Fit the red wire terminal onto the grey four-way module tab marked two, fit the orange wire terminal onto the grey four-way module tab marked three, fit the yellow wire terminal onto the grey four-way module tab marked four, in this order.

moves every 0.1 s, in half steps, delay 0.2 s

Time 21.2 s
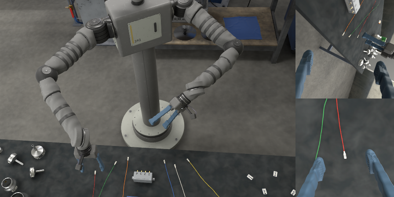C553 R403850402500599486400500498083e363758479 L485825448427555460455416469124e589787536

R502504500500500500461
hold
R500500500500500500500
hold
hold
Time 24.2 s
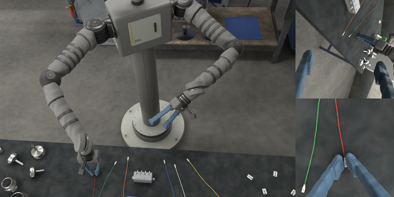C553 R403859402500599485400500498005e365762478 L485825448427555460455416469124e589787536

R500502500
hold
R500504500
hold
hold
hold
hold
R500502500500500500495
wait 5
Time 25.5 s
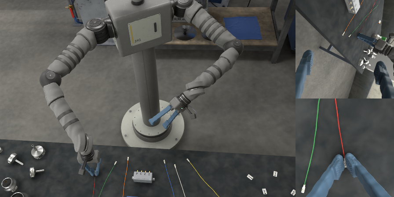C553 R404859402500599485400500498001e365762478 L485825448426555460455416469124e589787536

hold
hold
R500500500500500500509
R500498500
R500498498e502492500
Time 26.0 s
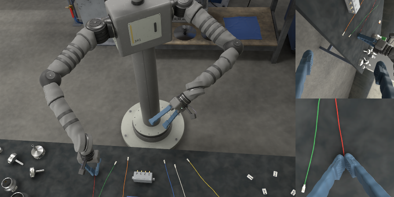C553 R403859402500599485400500498000e365762478 L485825448427555460455416469124e589787536

hold
R499498496
R500502498
hold
R500504500
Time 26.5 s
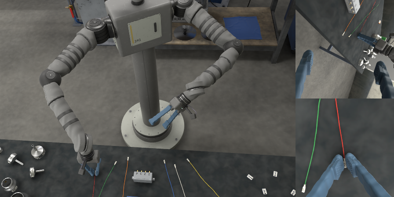C553 R403859402500599485400500498005e365761478 L485825448427555460455416469124e589787536

R500504500
R500506500
hold
hold
hold
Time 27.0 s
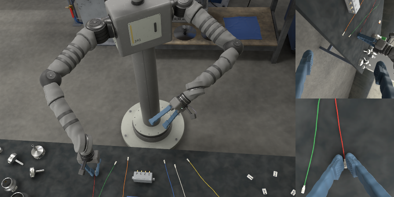C553 R403859402500599485400500498005e365761478 L485825448427555460455416469124e589787536

hold
R500504500500500500495
hold
hold
hold
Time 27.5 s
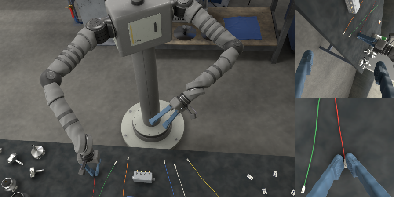C553 R403859402500599486400500498005e365761478 L485825448426555460455416469124e589787536

hold
hold
R500500500 L489506494500500500460
R500496500 L477514484500500500460
R500488500 L454522471496502503460
R502478502 L438530460494502503500
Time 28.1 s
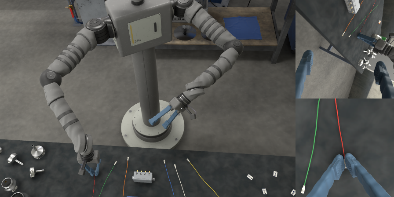C553 R403859402500599485400500498002e365761478 L484825447426555460455416469124e589787536

R507472507498500500500 L420536447489504504500
R517470513496502499500 L406540437483506505460
R531470529490504500500 L397544433479508506460
R550474544486506500500 L395546431475508506460
R565478556484506501500 L395548431475508506460
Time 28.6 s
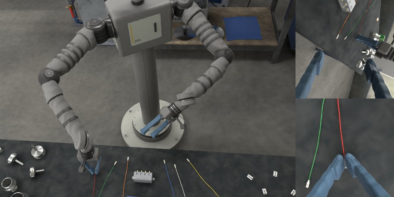C553 R405855403500599484400500499002e364759479 L470832438424550459456413476084e576794529

R572484563484508499500 L397552433475508508460
R574488566484508499500 L404552440479506508460
R575490568484508499500 L418550451485504505475
R575490568484506501500 L437544464490502502500
R577492568486506500500 L455534475494500501500
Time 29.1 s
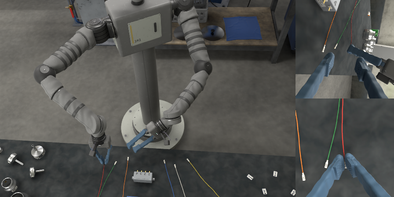C553 R419851416498596471400500504002e359756482 L448842423418539458460409494044e544810522

R574492566488504500500 L473522486
R570492563492504499500
R558492553
R546492541498502500500
R528494523498500500500
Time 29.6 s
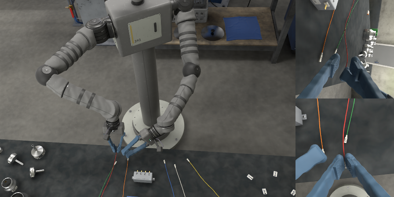C553 R434849429497593463400500508002e363755479 L442847420418537457461408496022e534811522

R514498512
hold
hold
hold
L489506494500500500492
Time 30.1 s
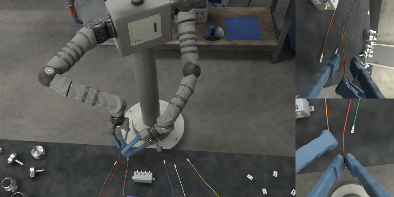C553 R437849432497593463400500508002e366755478 L442847420418537457461408496022e534811522

L476512488
L465516484
L462518482
L464518482
L465518484
L474512488
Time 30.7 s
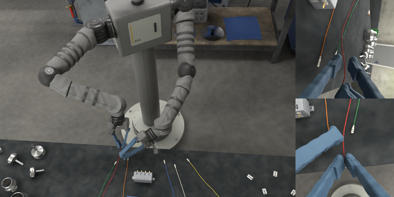C553 R437849432497593463400500508002e366755478 L438849418417537457461408496014e526810520

hold
hold
hold
hold
L498500500500500500486
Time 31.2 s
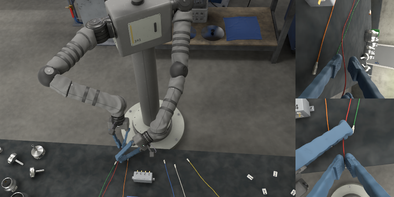C553 R437849432497593463400500508002e366755478 L433851416418537457461408496014e517806519

hold
hold
hold
hold
hold
hold
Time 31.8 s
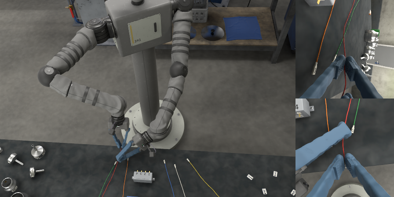C553 R437849432497593463400500508002e366755478 L433851416418537457461408496000e516806519

hold
R498510498498496500500 L500502500
R494522499496492501500
R491532497492488501500 L500504500
R491536497492486499500
R491536495492486499500 L500504500
R491534495492486499500
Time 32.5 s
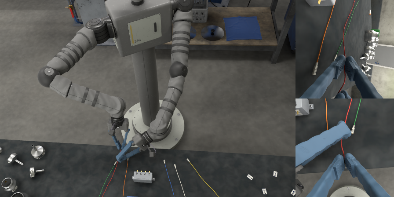C553 R436853432499591460400500502002e364757478 L433852416418537457461408496000e516806519

R493526497494490499500
R496514499496494499510e496502503
R498506500498496500508
hold
R500500500500500500500
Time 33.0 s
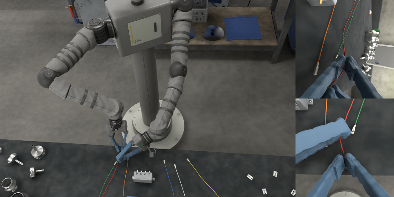C553 R435857431502590456400500496002e363760479 L433852416418537457461408496000e516806519

R502498500
R502486500504500499500
R500476500508500501500
R500466502510500500500
R498464502512500500500
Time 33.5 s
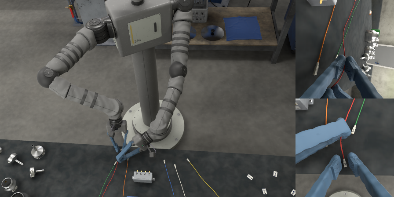C553 R435856431502590457400500495014e363758479 L433852416418537457461408496000e516806519

R500462502512500500500
R500464502512500500500
R500472500510500500500
hold
R500494500
